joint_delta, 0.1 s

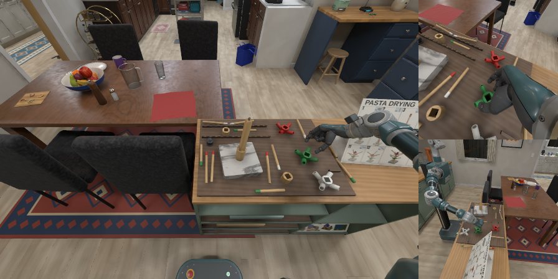R joints 63 67 -76 55 123 -59 -23, 558 -453 118, -21 42 -88, 98 12 -17, 37, tips 15 11 124, 15 82 126, 6 43 74, -10 40 66, -22 39 59. Torso joints 751. Base. Head 0 50. Camera 130 -6 668, 64 0 -77, 0 -100 0

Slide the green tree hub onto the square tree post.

R443452572338600463292499t500499500i500500500m500500499r500500500l500500500 B500500500 E499500
